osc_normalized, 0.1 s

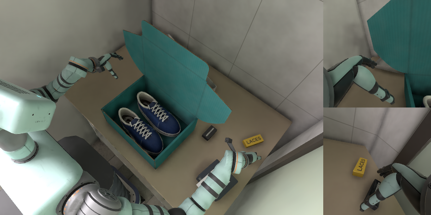R 600 -484 46, 32 19 -93, 63 -78 5, 81, tips 13 -10 103, 18 89 104, 3 90 105. L 508 175 200, 41 -42 -81, -83 -53 -15, 81, tips 13 11 103, 18 -89 104, 4 -90 105. Base. Camera 138 -392 990, 37 31 -87, 65 -76 1

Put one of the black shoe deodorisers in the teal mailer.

[0.002, -0.002, -0.003, 0.000, 0.000, 0.000, -1.00, 0.000, 0.000, 0.000, 0.000, 0.000, 0.000, 0.000, 0.000, 0.000, 0.000, 0.000, 0.000, 0.000, 0.000, 0.000, -1.00, 0.000, 0.000, 0.000, 0.000, 0.000, 0.000, 0.000, 0.000, 0.000, 0.000, 0.000, 0.000]
